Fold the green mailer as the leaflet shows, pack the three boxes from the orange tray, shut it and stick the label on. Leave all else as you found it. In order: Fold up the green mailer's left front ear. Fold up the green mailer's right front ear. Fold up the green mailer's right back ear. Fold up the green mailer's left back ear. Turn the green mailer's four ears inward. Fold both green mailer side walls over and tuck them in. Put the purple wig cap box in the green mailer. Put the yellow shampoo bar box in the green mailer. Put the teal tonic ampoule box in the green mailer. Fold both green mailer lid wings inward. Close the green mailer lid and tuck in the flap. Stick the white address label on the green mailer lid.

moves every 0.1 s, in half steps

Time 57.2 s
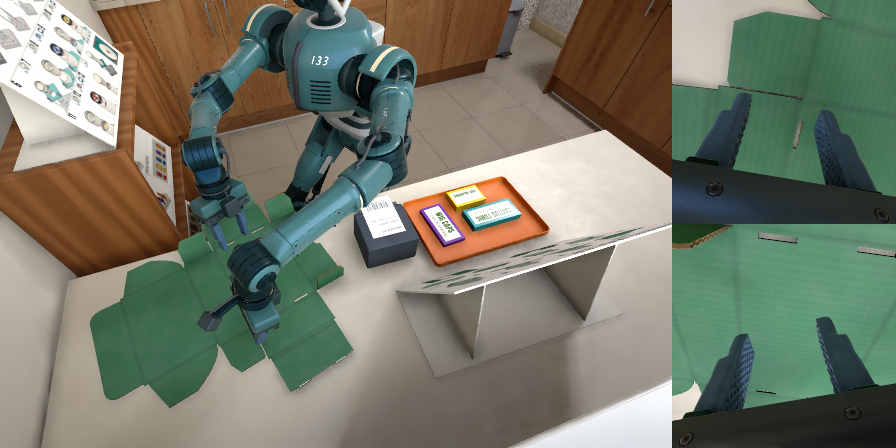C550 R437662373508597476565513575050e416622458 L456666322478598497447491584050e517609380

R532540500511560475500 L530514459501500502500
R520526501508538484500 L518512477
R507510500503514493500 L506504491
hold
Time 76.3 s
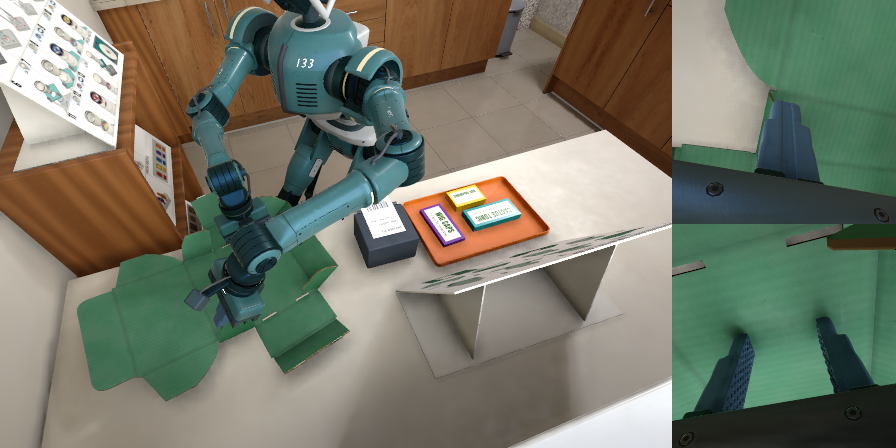C550 R445675375510598485582501557050e411630452 L442656322452586483446486583000e525607377

L537500521500498503500
L539506521498500501500
L541510523498500501500
L541516523
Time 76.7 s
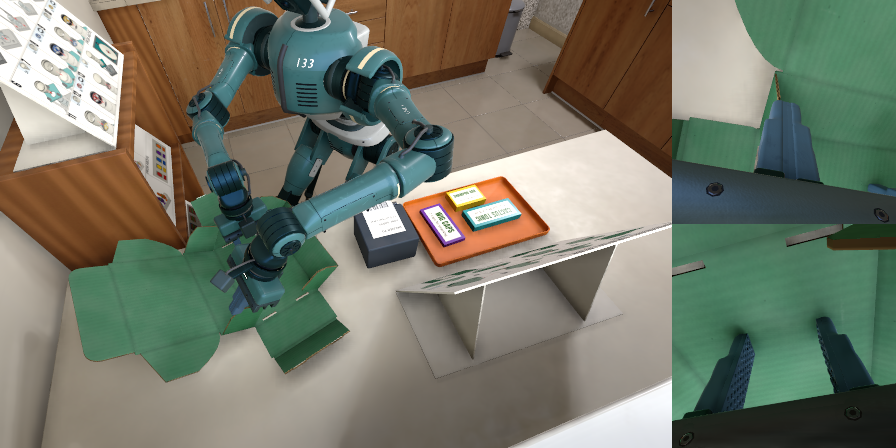C550 R445675375510598485582501557050e411630452 L449653326448583480445487583000e537606379

L541522523503500498500
L539526521503500498500
L538530519
L536536519
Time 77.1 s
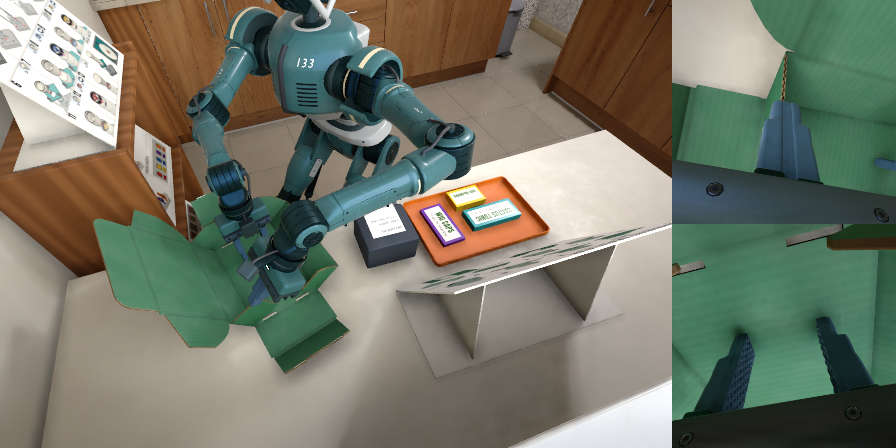C550 R445675375510598485582501557050e411630452 L457655331448583480446486583000e547608382

L532540517
L521540512
L511536505
hold
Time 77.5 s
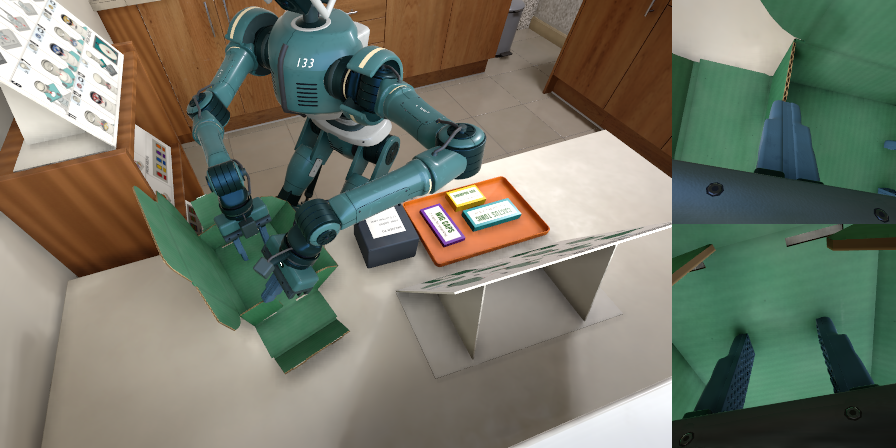C550 R445675375510598485582501557050e411630452 L461658334448583480445486583000e553610384

hold
hold
R499484498503502500506 L497526495
R497444500503500500500 L500528497
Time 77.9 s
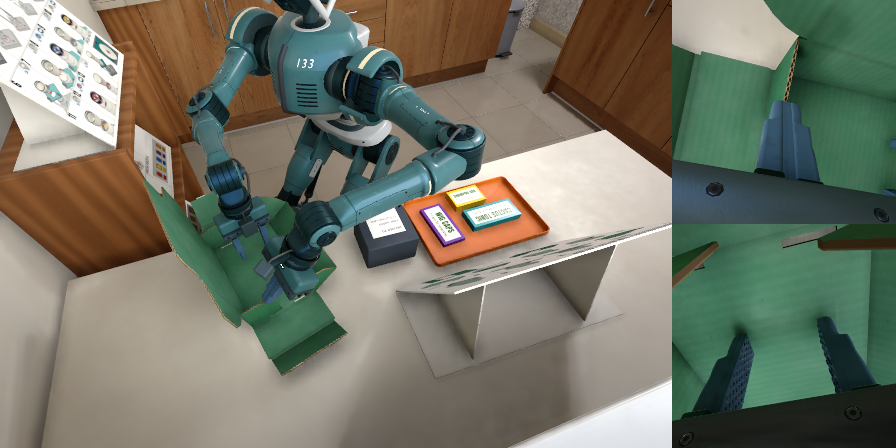C550 R445673375509599486583501556055e411629451 L461660334449584481445486583000e553610384

R499410498 L503524500
R501404504 L504512502
R504412519 L505512504
R506426540500498500500e462464512 L507512503
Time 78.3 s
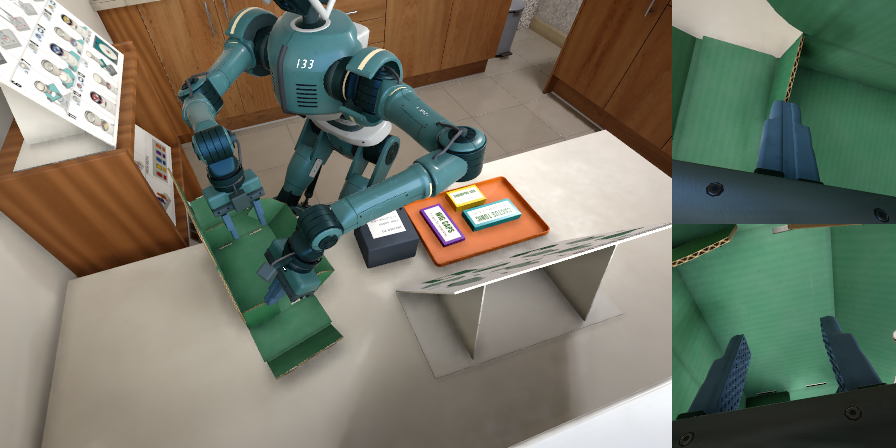C550 R445653378509599486582500557056e410619451 L462661335449584480445486583000e553611385

R507450566e435470522 L507512503
R509480585e423492530 L507512503
R508512587502500499500 L508514504
R506534577 L508514504
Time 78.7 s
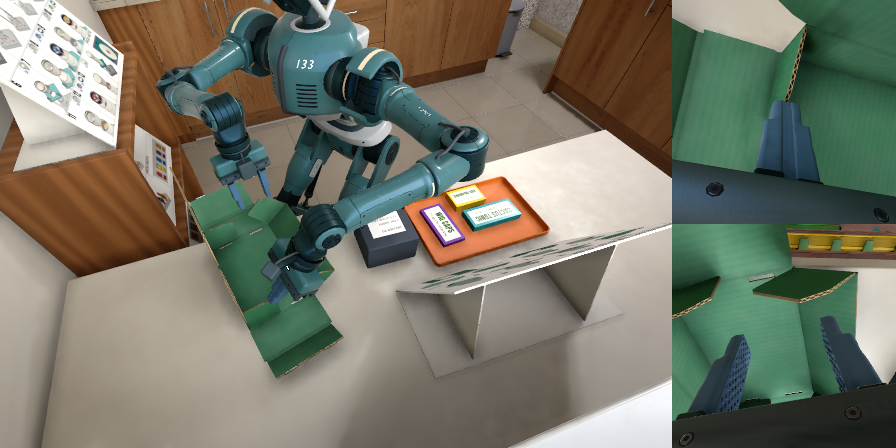C550 R447650395510598485582501557056e396617456 L463662336449584480445486583000e555611385

R502534548
R500524517
R501520502
R498518497
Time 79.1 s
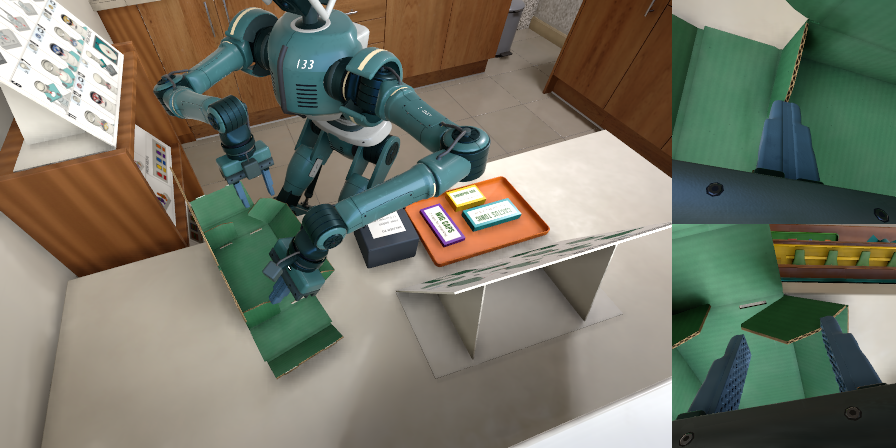C550 R447655399510598486582500557056e392621459 L464662336449584480445486583000e555612386

R485510489
R471502479
R464500474
R463506472
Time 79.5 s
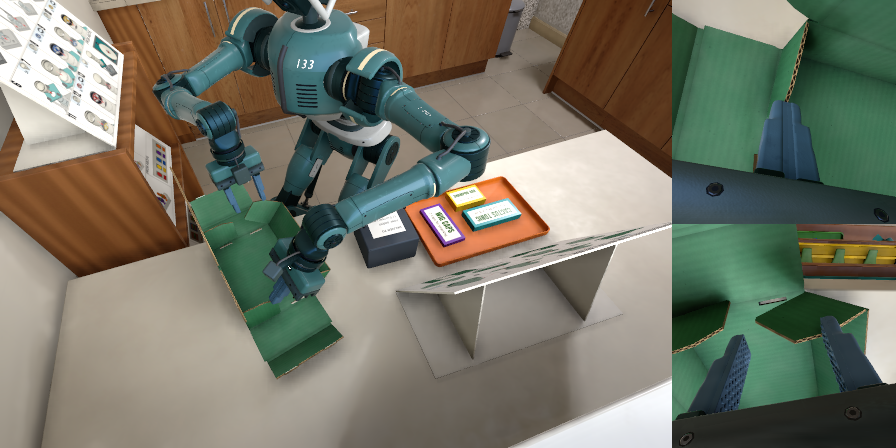C550 R441655395510598486582500557056e391621459 L464662336449584480445486583000e555612386

R461512473
R461516473
R463522475
R467526477
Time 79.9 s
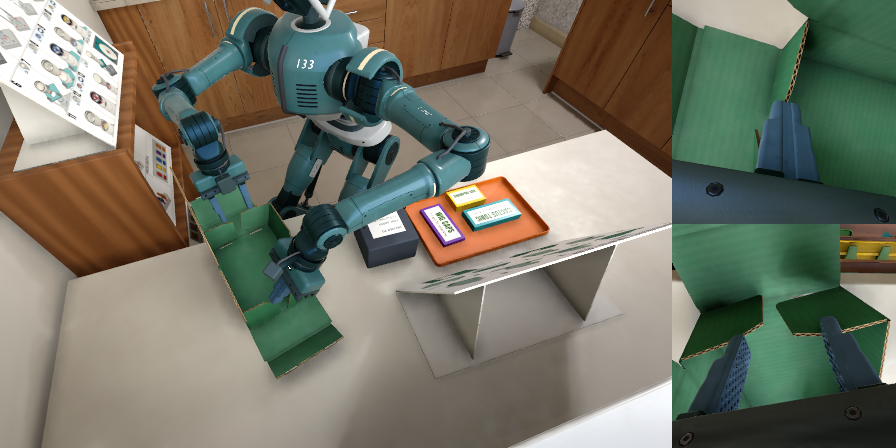C550 R434657389511598486582499557056e390621460 L464662336449584480445486583000e555612386

R480528485
R493526493
hold
hold
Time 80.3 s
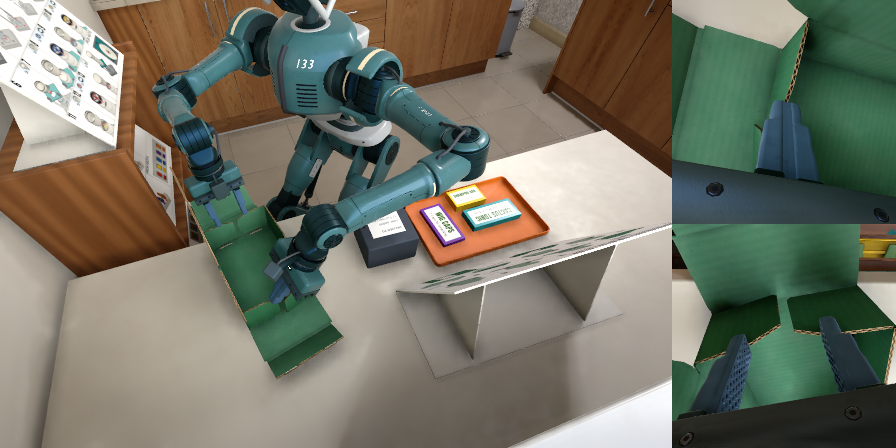C550 R431659388511598485582499557055e390622460 L464663336449584480445486583000e555612386

L507482490495518493500
R503518500 L515460480486538488500
R504518499 L518460473481554484500e484482494
R504520499500500500500 L522478469478564479500e476484490
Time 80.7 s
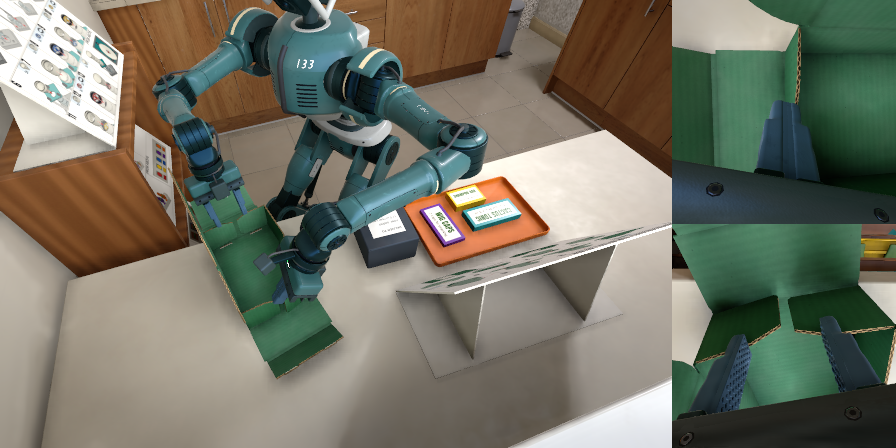C550 R431659388511598485582500557055e390622460 L467656332452587486472500596000e554610385

R506520498 L524490468475570479500e476490490
L525494470476570480500e472492488
R506520498 L526494467476570480500
L526494467475570479500
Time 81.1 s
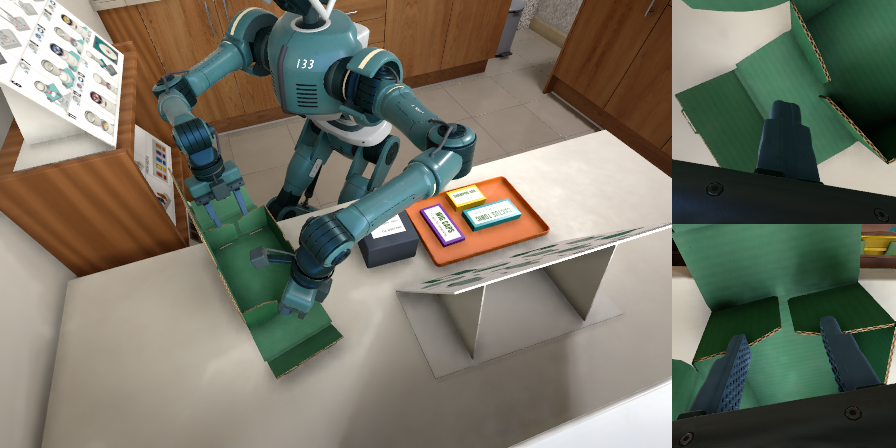C550 R432659387511598484582500557055e390622460 L473654325461592493525518595000e548608382

R506520498500500500500 L529496465473572480500
L529500462476570483500
R504522499 L532506455475570489500
R504522499501498502500 L535512446474572494500
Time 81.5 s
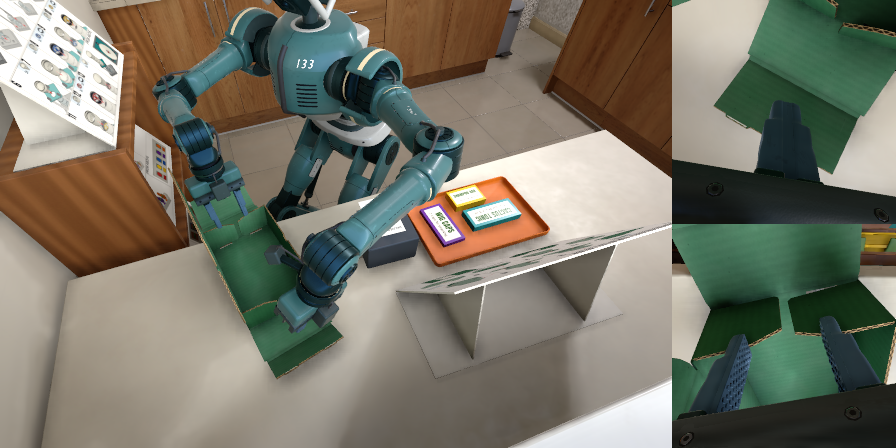C550 R432659387511598483582500557055e390622460 L480654317467594494570528565000e542608380

R503522498 L543520436476574500500
R503522498 L543530433477570506500
R504522499502500499500 L532538448486552508500
R504522499 L522542465492536506500
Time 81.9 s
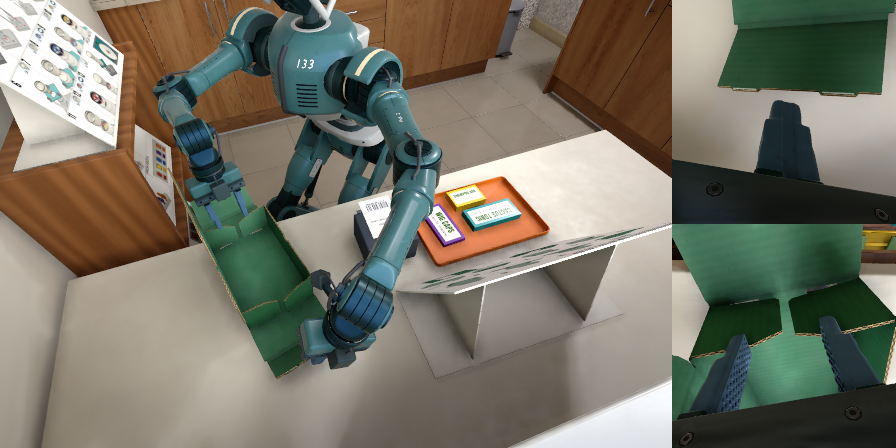C550 R432659386512598482582500557055e390622460 L487660305462592498589538525000e533612378

L513542474495526506500
L508552487500520507500
R503522498501500502500 L493572510510510510500
L485568520511502509500
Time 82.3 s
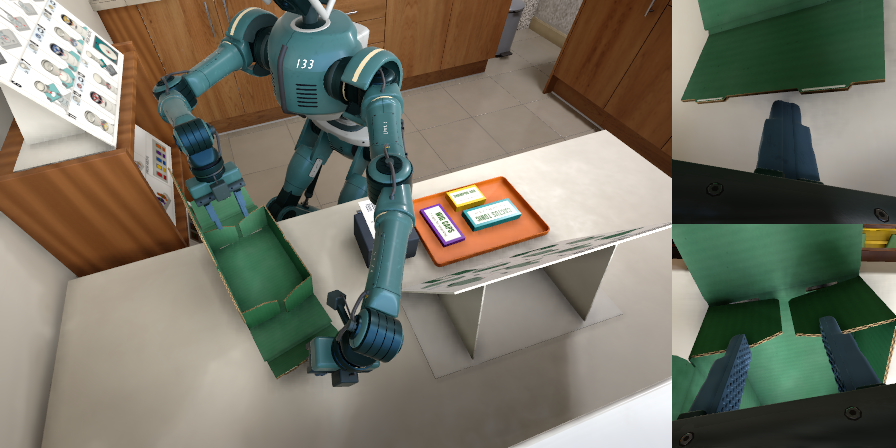C550 R432659386512598482582500557055e390622460 L487673305456590505589543516000e521620376

L494538512508500504500
L498510501
L497500500500500500500
hold
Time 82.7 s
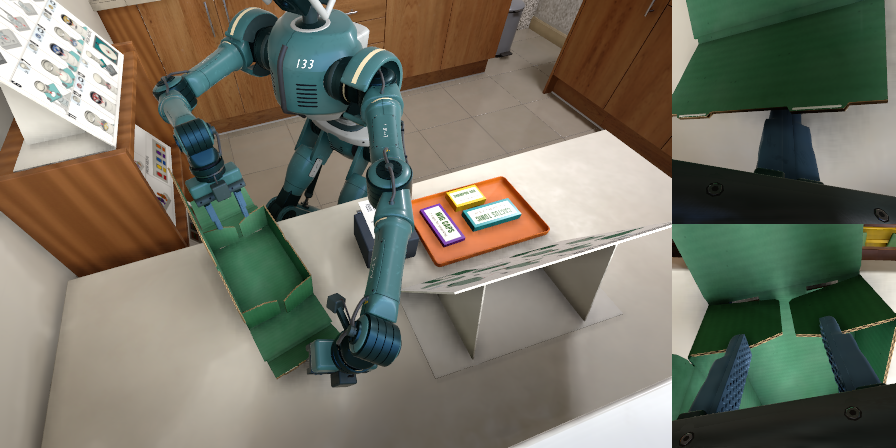C550 R433659386512598482582501557055e390622460 L487675306455589507588544516000e521622376

hold
hold
L484502516507504493500
L472504532512508486500
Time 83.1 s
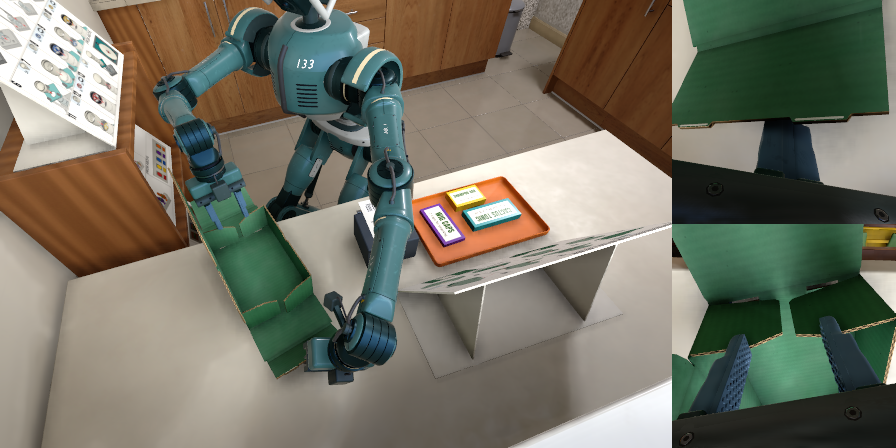C550 R433659386512598482582501557055e390622460 L485675308458590511590540516000e521622376

L466502542513514484500
L470498541510516483500
L479480532506516488500
L486458522504518495500
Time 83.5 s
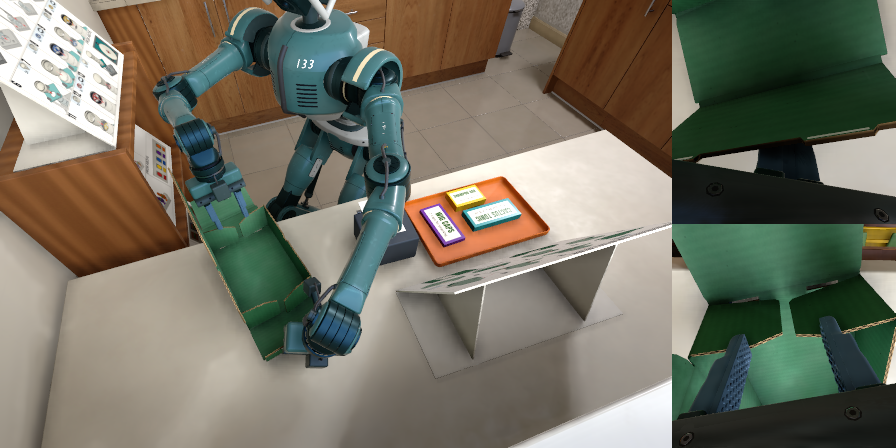C550 R433659386512598482582501557055e390622460 L480672316469593520595530508000e520619376

L487446519506520498500
L482446523508524501500
L478452528511530505500
L476458532511534505500
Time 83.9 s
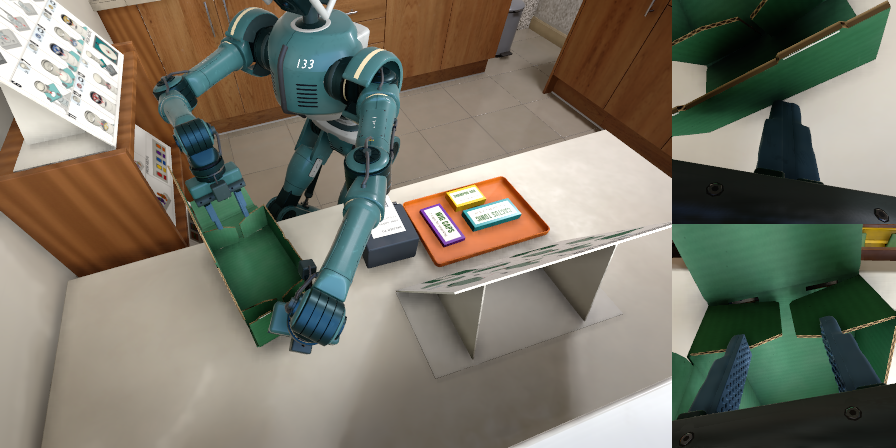C550 R433659386512598482582500557055e390622460 L476661321473591531594531491000e511615377

L476470532505530504500
L481480526500524503500
L486486525496520505500
L481488528493524505500
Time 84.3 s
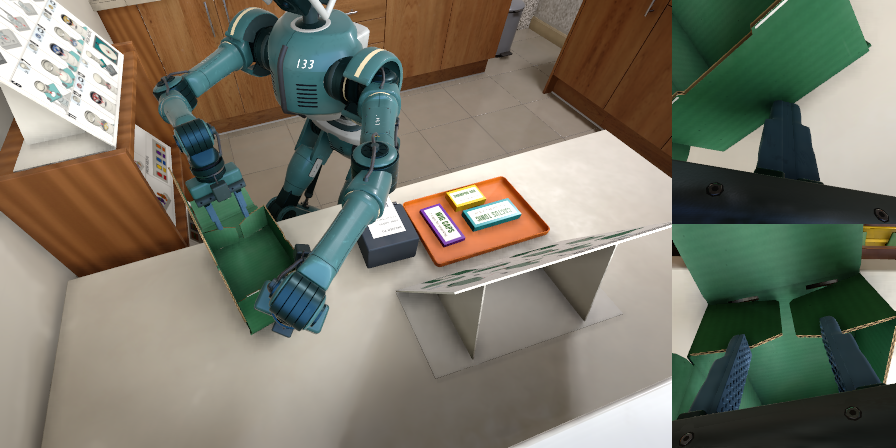C550 R433659386512597481582501557055e390623460 L472656327477591535590533473000e514612377

L477486536489530505500
L471488542483532504500e553480502
L470492544478530501500
L468496545479524495500
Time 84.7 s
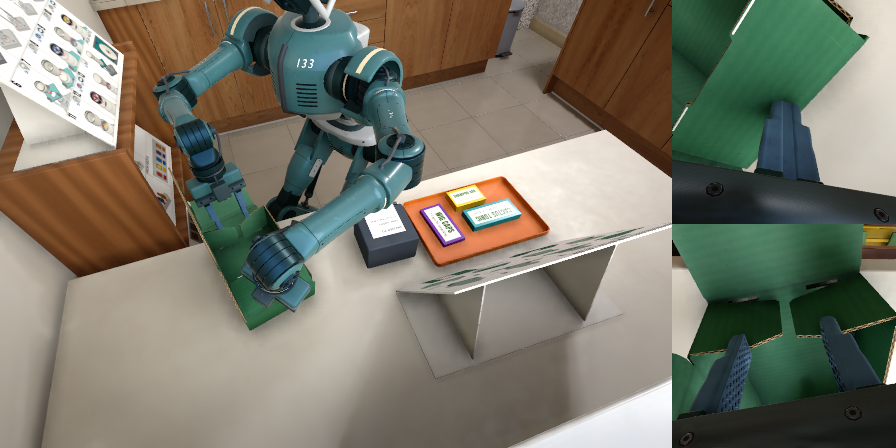C550 R433659386512597481582501557055e390622460 L466653336483595526581529450000e525608377

L465500544485510493500
L463506541485506496500
L467516536478514503500
L474528529471524508500
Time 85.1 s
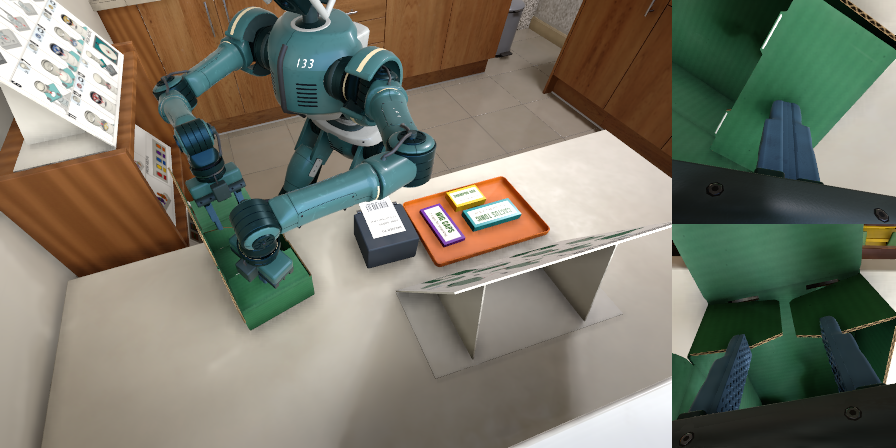C550 R433659386512597481582501557055e390622460 L459655345485598513576520438000e529607378

L480534517469530512500
L488540504468528513500
L491544491462518515500
L493546483458508520500
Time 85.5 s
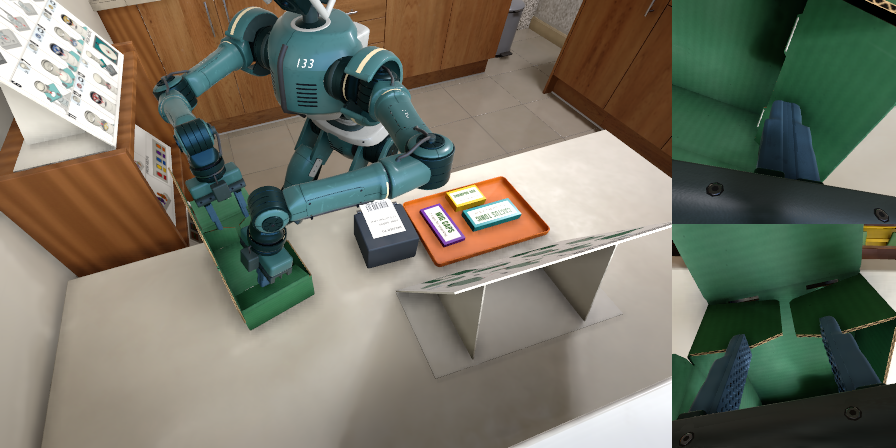C550 R433659386512597481582501557055e390622460 L457663345476596489563507423000e538610379

L494542475459502525500
L498536472466500524500
L501528477479500519500
L503526483490500517500
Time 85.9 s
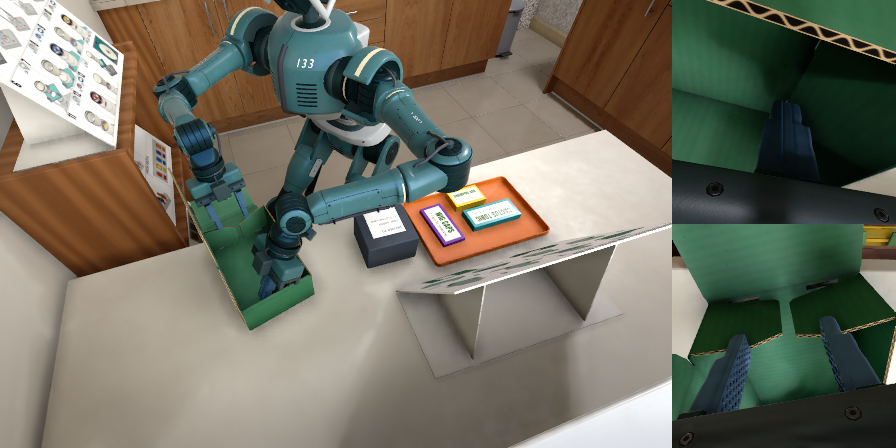C550 R433659386512597481582501557055e390622460 L456670341460587469562501422000e548615382

L504526488495500513500
L503532490497500507500
L503536493
L503540493
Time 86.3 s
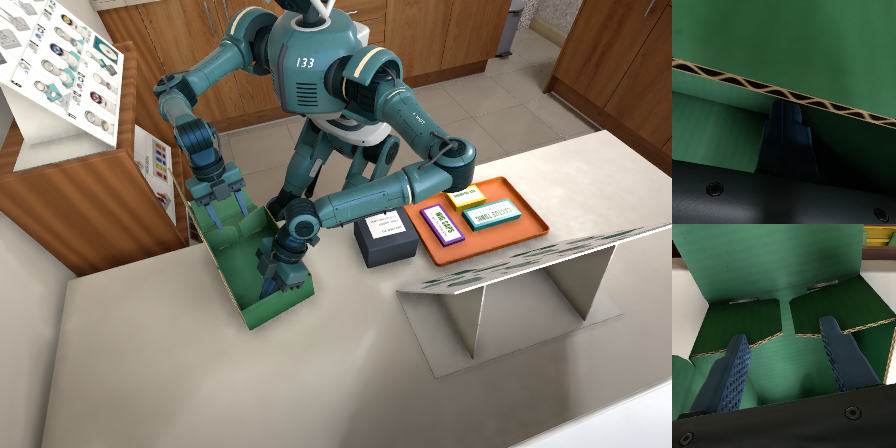C550 R432659386512597481582501557055e390622460 L456671340456583466562500421000e550617383

L504540495
hold
L502536496505500504500
hold
hold
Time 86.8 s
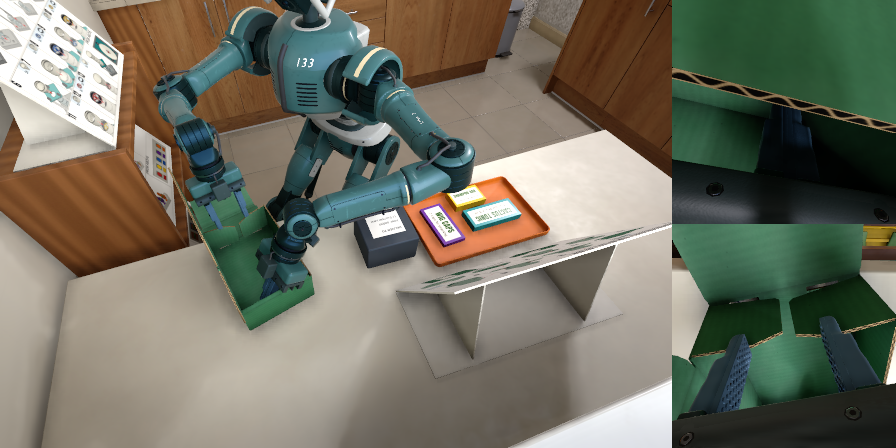C550 R432659386512597481582501557055e390623460 L457672340458584466562499421000e550617382

R505494511503490505460
R511468522503478508460
R509458526499466513460 L500532497
R502462528497456517460 L500530497
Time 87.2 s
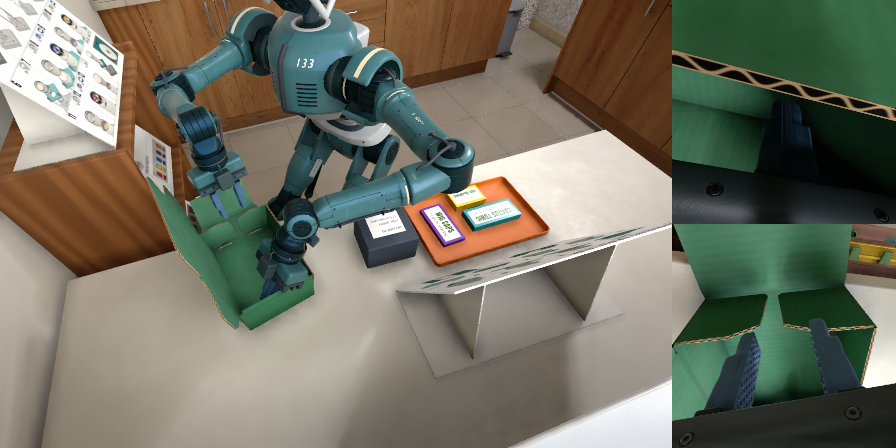C550 R434653390509598483573505568035e389619460 L457672340459584466562499422000e550617382

R498470528498452518465
R497476527498454518500 L500528497e505500504
R498486514498472511500
hold
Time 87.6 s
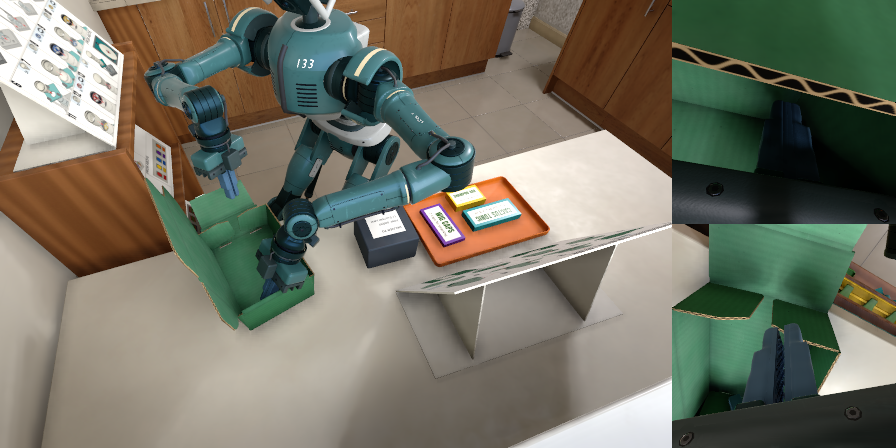C550 R433648396502598482549514586000e387614462 L457672340459584466562499422000e549616382

R500502497502498499500
hold
hold
hold
hold
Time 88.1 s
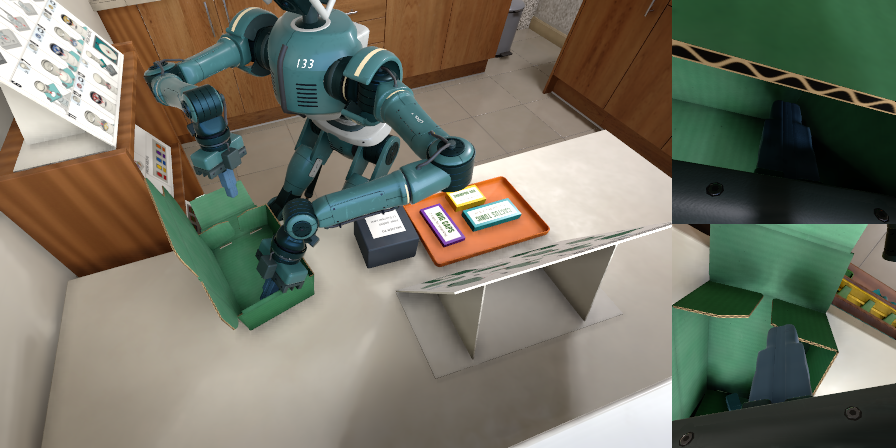C550 R433648396503598483548514587000e387614462 L457672340459584466562499422000e549616382

R501504494
R500506493
R500506493
hold
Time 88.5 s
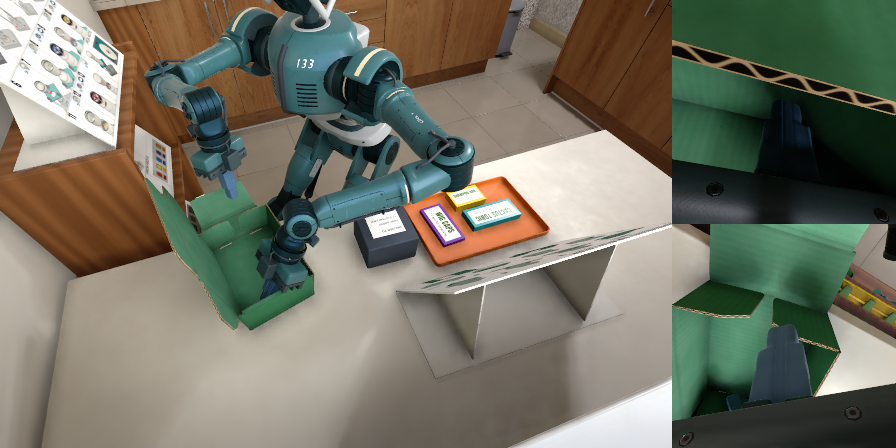C550 R434648395503598483548514587000e387615461 L457672340458584466562499422000e549616382

hold
hold
R498502497 L496528498 B499501501
R490502497 L490528497 B498501502
R485502496500502500500 L482528496505502507500 B496502504
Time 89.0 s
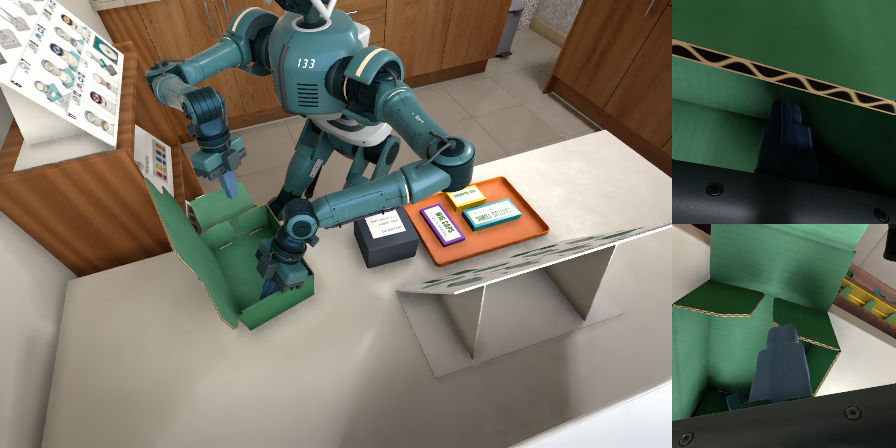C550 R433648396503598483548514587000e388615462 L457672340459585466562499422000e549616382

R478502496 L475528496 B495504505
R473504497501504502500 L468528496505504507500 B493505507
R468504496 L462528495505504507500 B492506508
R463502497500504500500 L455528495505504507500 B490506510
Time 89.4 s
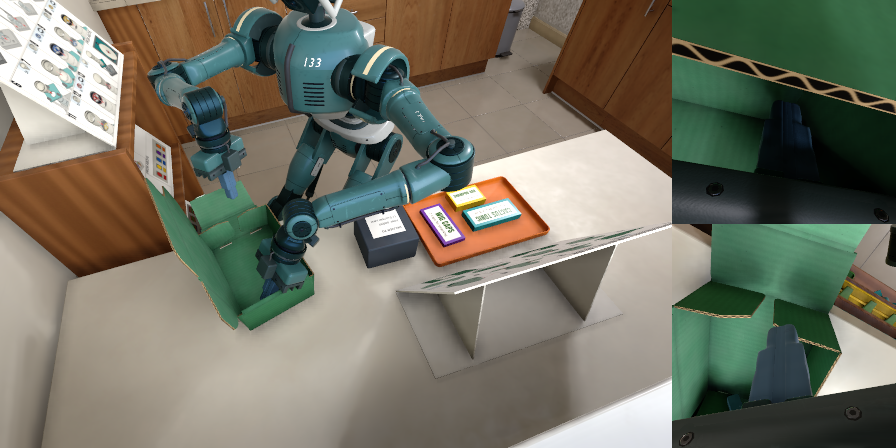C550 R433648395502598483548514587000e389615462 L457672340459585467562499422000e549615382

R459502497500504500500 L449528494503504508500 B489507511
R454504498502504499500 L445528495502506506500 B488508512
R453504496502506499500 L442528494503506505500 B488509512
R450502496500506500500 L442528494505506507500 B487509513
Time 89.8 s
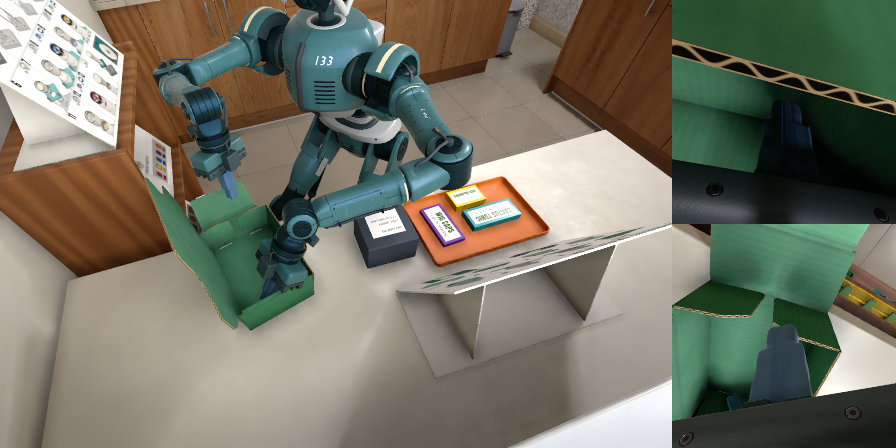C550 R433648395503598483548513587000e391615464 L457672340458585466562499422000e549615383

R449502497500506500500 L439528494505506507500 B487509514
R449502497 L439528494503506505500 B486509514
R452504498501504502500 L439528494503504505500 B487509513
R452504498501506502500 L442528494505504507500 B487508513
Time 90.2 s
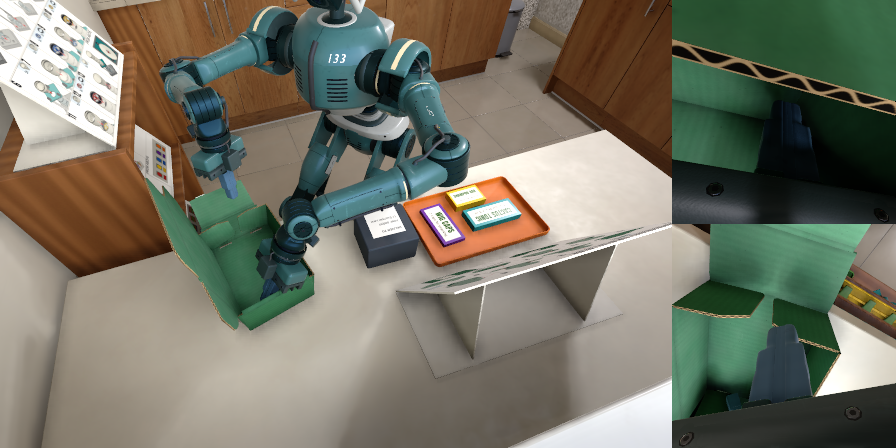C550 R434648395503598483548514587000e395615466 L457672340459585467562499422000e548616386

R453502496500506500500 L445528495503506508500 B488508512
R456502497500504500500 L448528495 B488508512
R463504497500504500500 L453528496503504505500 B489507511
R465504495 L460528496 B491506510
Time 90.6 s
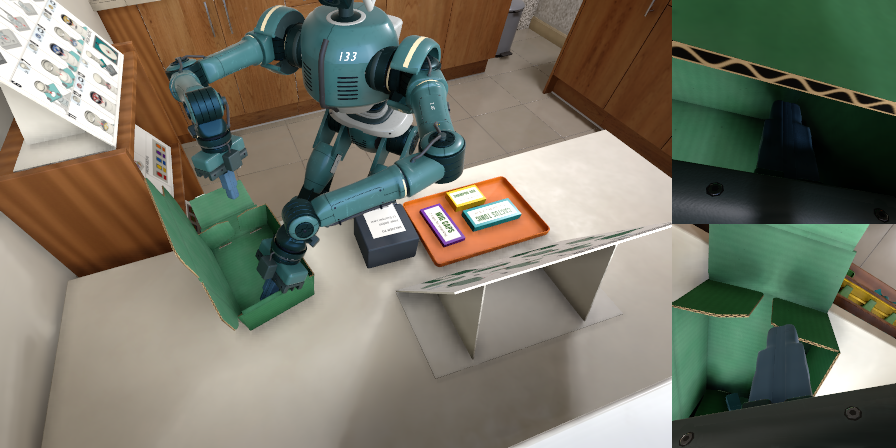C550 R434648395503598483548514587000e398616468 L457672340459585467562500421000e547617389

R469502498502504499500 L466528497502502506500 B492505508
R476502497 L473528497503502508500 B493504507
R480502497 L480528497 B495504505
R488502496 L490528497 B497503503
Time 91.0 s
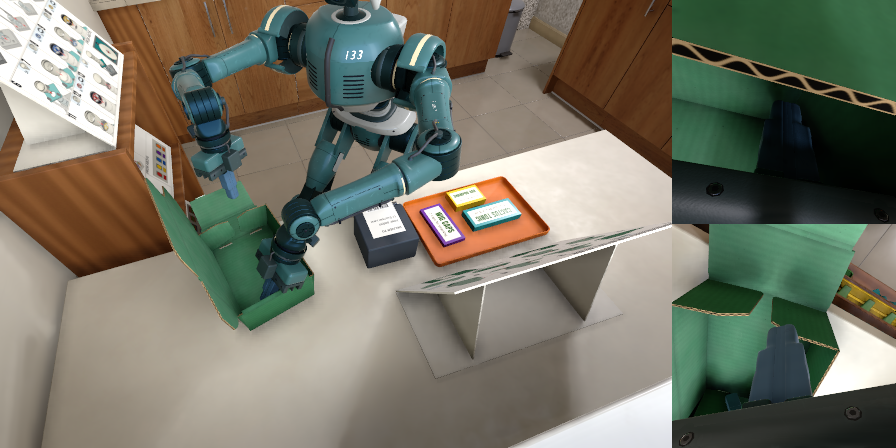C550 R434648395503599483547513587000e400616469 L457672340458585467562500421000e546618392

R495502496 L498528497
R498502497500502500500 L502528499
hold
hold
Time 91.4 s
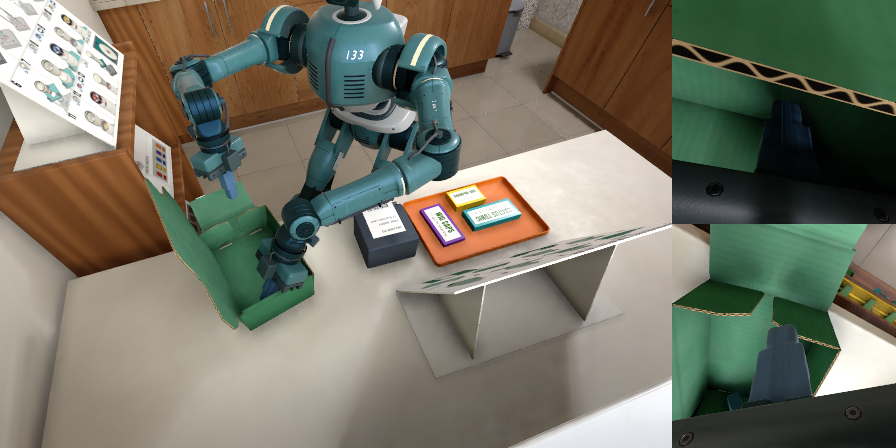C550 R434648395503598483548513587000e401616469 L457672340458585467562500422000e546618392

R496504501501496502500 L500504497500500500500
R478508518503474508500
R458512537502452513500
R447516550500440517500
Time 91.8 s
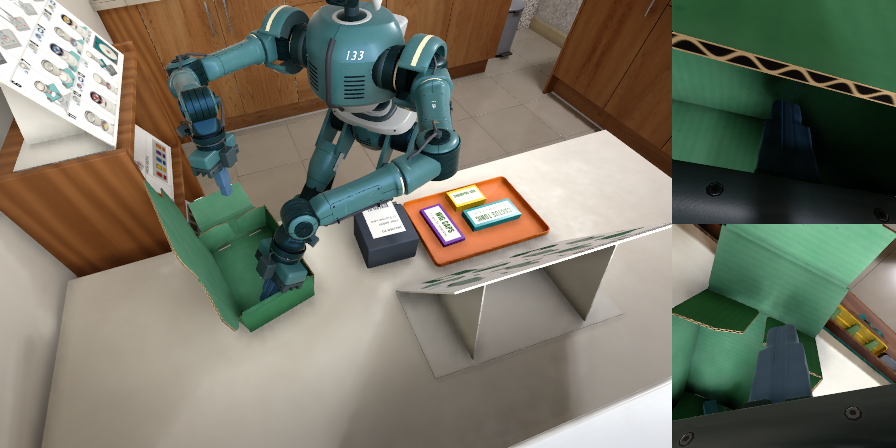C550 R428650401500599484525515596000e397616472 L457672340459585466562499421000e545617392

R447520553500438517500 L498506501
R449520553498438514500
R449524556494436512500
R448526559493436510500
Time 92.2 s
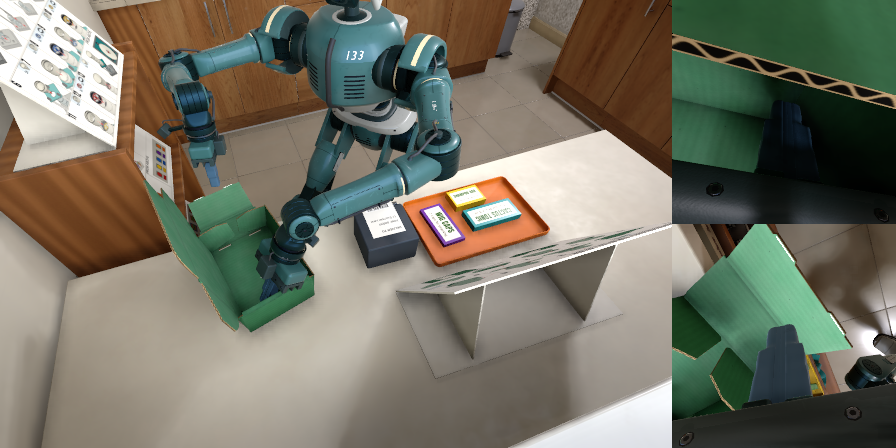C550 R417654413497598480477519596000e386619486 L457672340459585466562499421000e545617392

R450530557491440509500
R462550544489452505500 L498508501
R477572526487464499500
R502580496487480495500
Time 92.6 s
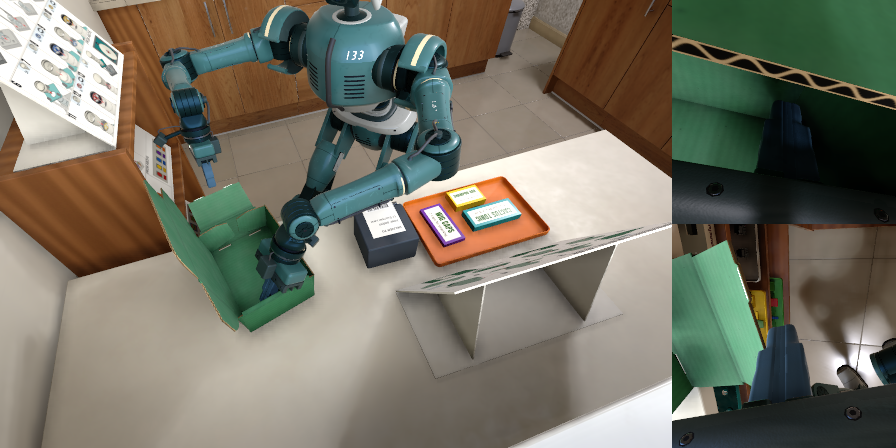C550 R410666421503596471448526581000e379625503 L457672340458585466562499421000e546617392

R518574473484494492500
R517546476
R506516491
L498508501
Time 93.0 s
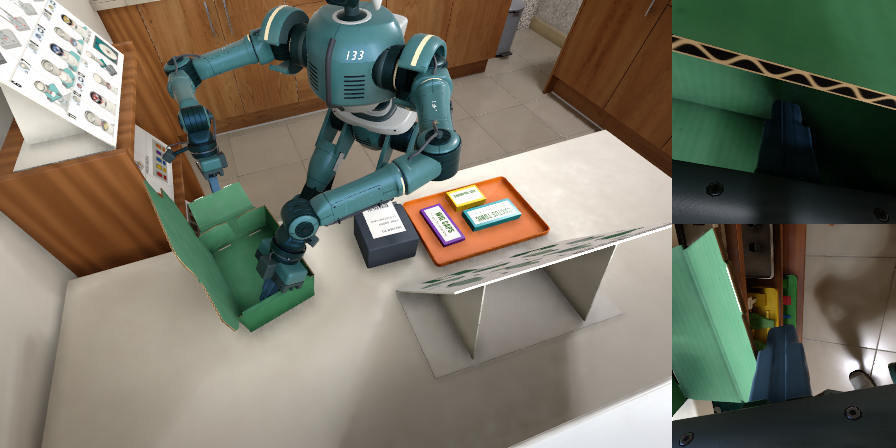C550 R412674417506594466447532579000e379631504 L457672340459585466562499421000e546617392

hold
R500500497499500498500
hold
L498514501502500503500
L497526500505500507500
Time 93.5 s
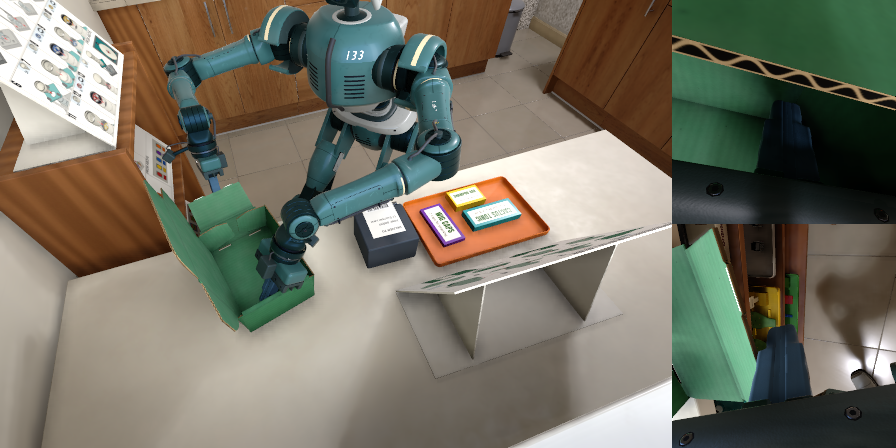C550 R413674417507594465448533579000e379631504 L456672340458584466562499421000e546617392

R505502489502500499500 L500532500506500505500
R513506466503498493500
R524506451503496490500
R530504449504496492500
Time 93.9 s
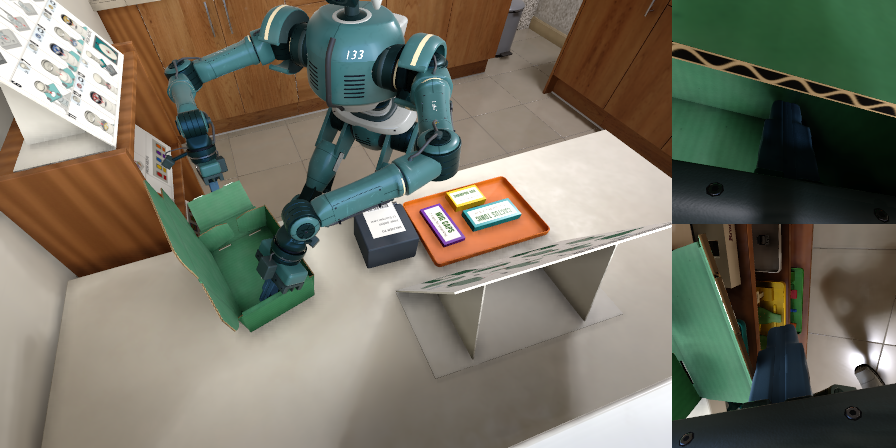C550 R415674411511594467448534578000e381632498 L456672340458584467562500421000e545618392

R526488457503496493500
R516464471
R511448477499498496500
R514442475496498491500
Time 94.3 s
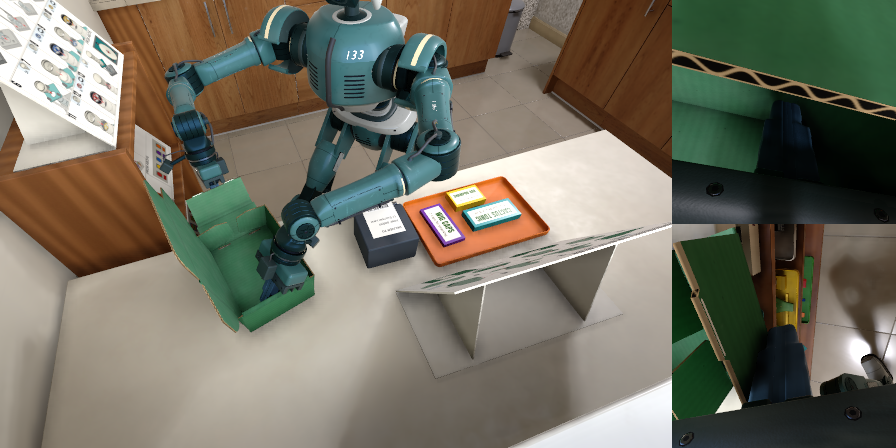C550 R420668405515593468447535577000e384630491 L457672340458585467562500421000e545618392

R518448470495498489500
R522452462494498487500
R528460456496498491500
R528468453499498496500
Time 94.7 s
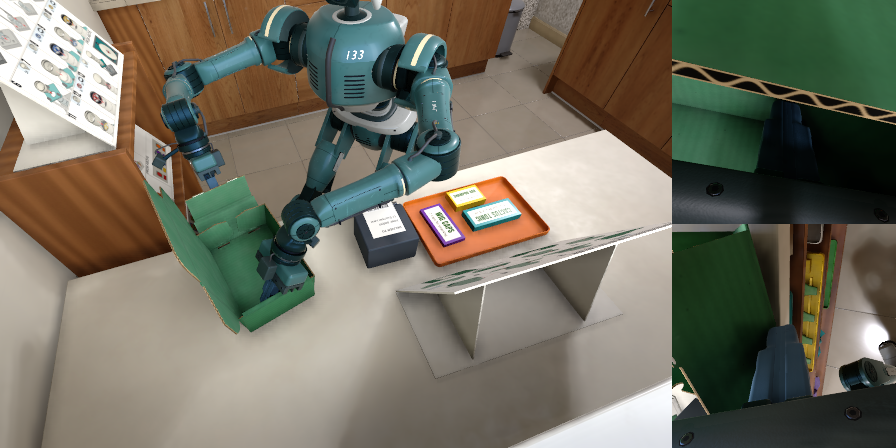C550 R424657398523591464449542575000e387627485 L457672340458585467562500421000e545618392

R530476452506500501500
R531484451509500506500
R533490450514500510500
R531494451515500511500
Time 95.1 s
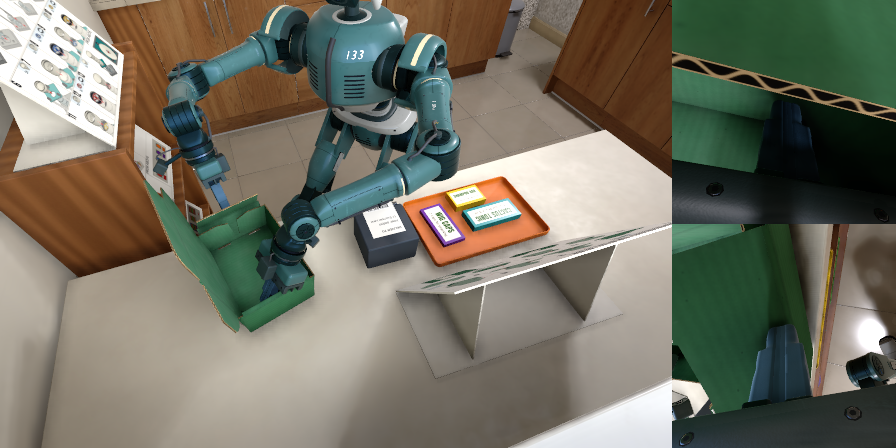C550 R431652388520593471448535577000e397621472 L457672340458585467562500421000e545618392

R531502451516500513500
R530508449515500514500
R525520453509502520500
R519536457505504531500
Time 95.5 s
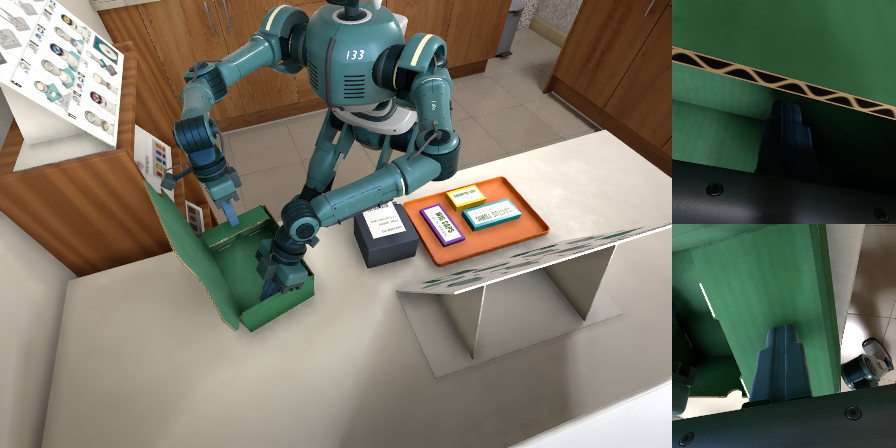C550 R437653378509598481445521581000e414615459 L457673340458585467562500421000e545618392

R504548468502506538500
R491554480498504546500
R477554492497502551500
R471548501494502551500 L499528498
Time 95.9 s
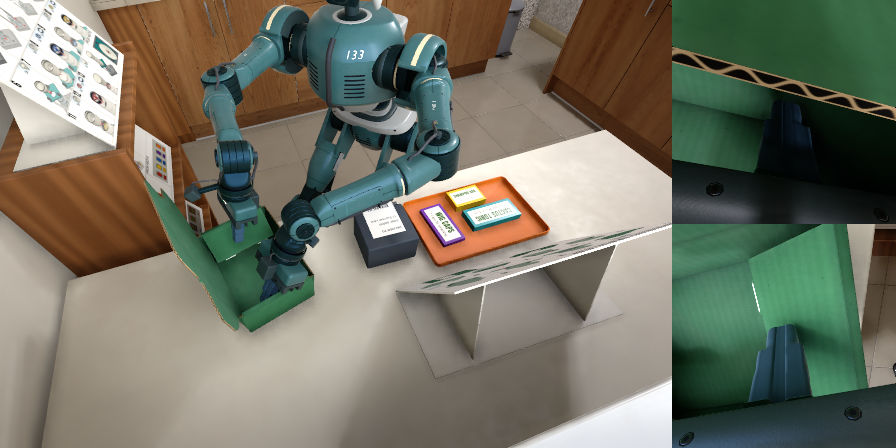C550 R437663374477595481443502582000e425615455 L457673340458585467562500421000e545618392

R472544505492502540500 L500520497507498503500
R474542511492500523500 L503504493510496497500
R476534515500500510500 L507498485506496491500
R476522522512500504500 L511500477497498485500
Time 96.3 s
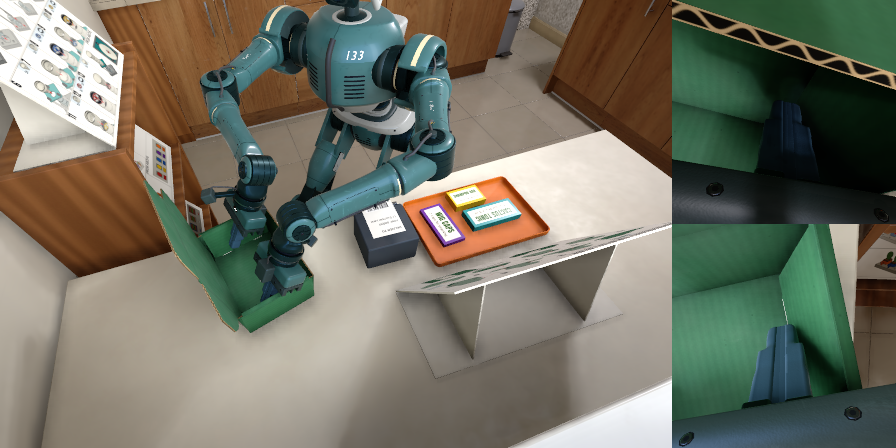C550 R432670376458588477444494583000e422618456 L457673339463588469564500423000e542617392

R478514528522502504500 L516502474492500481500
R478512531527502503500 L518504470488498479500
R483508524523502501500 L518502473488498484500
R482508520 L520500476493496490500
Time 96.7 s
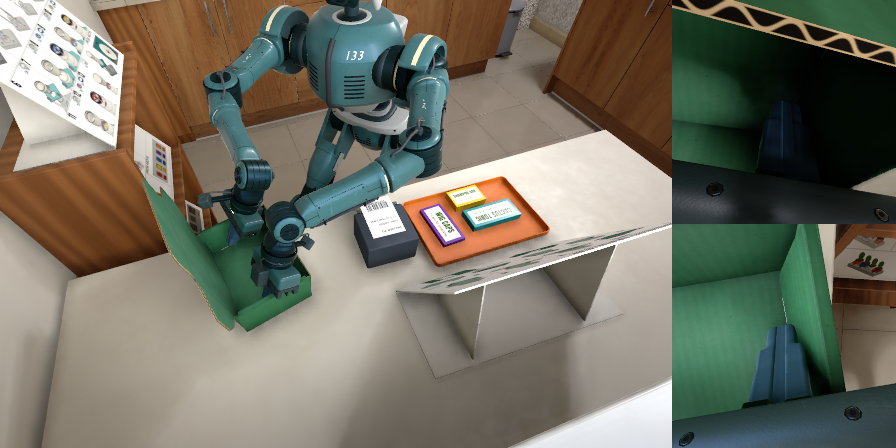C550 R429671380456589489444482581000e424618454 L458673336474590464562487422000e537616393

hold
hold
hold
hold
